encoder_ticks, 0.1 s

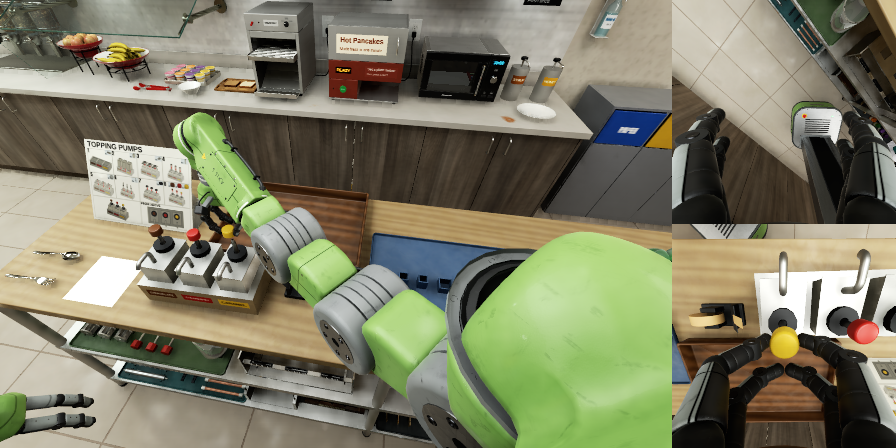R joints -6 60 15 34 127 140 86, 698 -131 258, 0 1 -100, 69 73 1, 25, tips 19 -20 147, 18 21 146, -18 8 142, -18 -8 143. L joints 17 -19 84 50 65 -154 138, 470 318 189, 0 0 -100, 0 -100 0, 126, tips 18 74 147, 18 -74 147, -18 -74 147, -18 74 147. Torso joints 835. Base. Head -35 45. Camera 102 -46 804, 58 -41 -71, -57 -82 0
1980,2728,2217,2440,3490,3636,3027,25,19,-20,147,18,21,146,-18,8,142,-18,-8,143,2245,1832,3006,2619,2793,291,3620,126,18,74,147,18,-74,147,-18,-74,147,-18,74,147,835,0,0,2048,1650,2559

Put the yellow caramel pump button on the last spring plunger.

1981,2723,2222,2441,3487,3640,3022,11,19,-11,144,16,9,143,-18,10,143,-18,-9,143,2245,1831,3006,2620,2793,291,3620,126,18,74,147,18,-74,147,-18,-74,147,-18,74,147,835,0,0,2048,1650,2559
